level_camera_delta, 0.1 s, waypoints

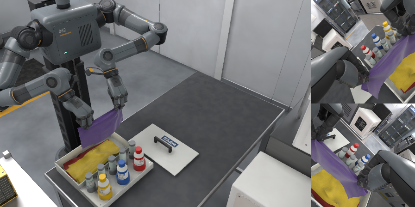R -282 816 873, 0 100 -2, 84 -1 -54, 0, tips 17 36 124, 23 47 124, 6 46 124, -14 42 56. L -171 818 991, 0 100 0, -56 0 83, 0, tips 16 -37 124, 24 -48 124, 6 -46 124, -14 -43 56. Base. Camera 1039, 0 63 78, 100 0 0

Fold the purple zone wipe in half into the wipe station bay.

R464499478500506500500t504528488i499487494m500490493r500499502 L462500482500502500500t504472488i499513494m500511493r500501500 B500500500
